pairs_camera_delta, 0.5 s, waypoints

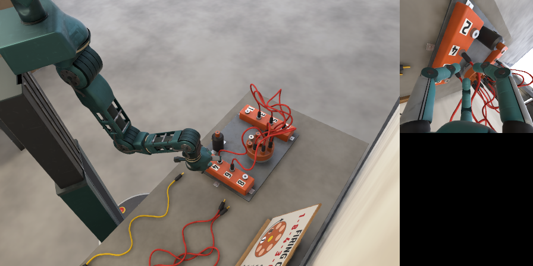R 49 106 1254, 49 8 87, 41 -90 -15, 30, tips 0 -23 153, 21 12 153, -21 12 153. Base. Camera 1180, -8 -64 -77

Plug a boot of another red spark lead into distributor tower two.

position x=-15 y=+30 z=-22 rotation rx=+15.9 ry=+16.1 rz=+20.2 thumb thumb_x=+0 thumb_y=+0 thumb_z=+0 index index_x=+0 index_y=+0 index_z=+0 middle middle_x=+0 middle_y=+0 middle_z=+0 | base forward=+0 left=+0 turn_left=+0.0
